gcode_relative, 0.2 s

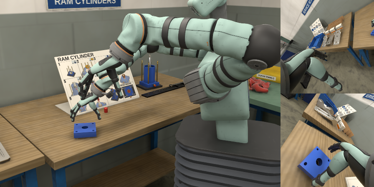R 563 121 68, 0 0 -100, 87 49 0, 81, tips 13 -14 101, 18 93 101, 3 94 103. L 328 437 308, 0 0 -100, -94 -35 0, 81, tips 13 10 103, 18 -89 104, 3 -90 105. Base. Camera -11 1117 576, 30 -89 -33, -95 -33 1

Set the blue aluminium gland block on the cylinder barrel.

T1 G91 G1 X-0.6 Y-0.4 Z-4.2
T1 M100 (thumb) -2.3 -4.6 -3.1
T1 M100 (index) 0.0 4.6 -3.6
T1 M100 (middle) 0.0 4.0 -3.1
